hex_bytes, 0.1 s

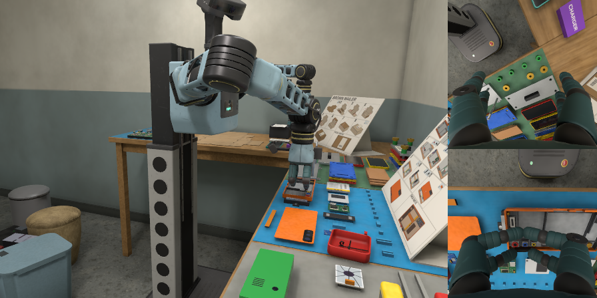R 216 288 808, 1 100 -1, 32 1 95, 0, tips 19 -5 109, 19 8 109, -19 16 109, -19 -16 109. L 349 167 1344, 0 100 0, 76 0 65, 112, tips 19 66 131, 19 -66 131, -19 -66 131, -19 66 131. Base. Camera 321, 0 21 98, 100 -1 0

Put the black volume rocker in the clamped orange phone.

8898848057F5801814FFF800800800800800800800800800800800800800800800800800800000800800800800800800800800800800800800800800800
